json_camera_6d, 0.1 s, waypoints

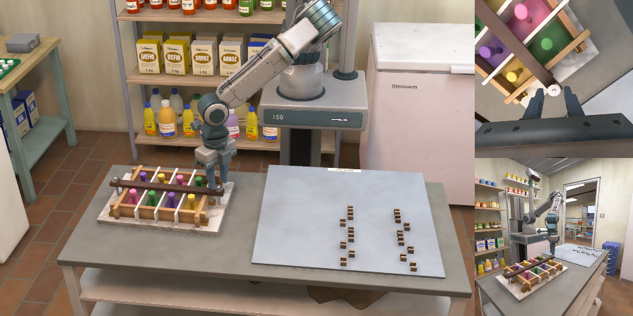R -54 65 1600, 4 85 53, 72 -39 57, 34. Base. Camera 1009, -3 -84 -54
{"arm": {"position": [-0.054, 0.065, 1.600], "rotation": [-0.693, -0.363, 0.623, 0.720, -0.392, 0.573], "gripper": 0.034}, "base": [0.000, 0.000, 0.000]}

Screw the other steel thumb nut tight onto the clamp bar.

{"arm": {"position": [-0.040, -0.010, 1.584], "rotation": [-0.696, -0.361, 0.621, 0.717, -0.394, 0.574], "gripper": 0.034}, "base": [0.000, 0.000, -0.001]}
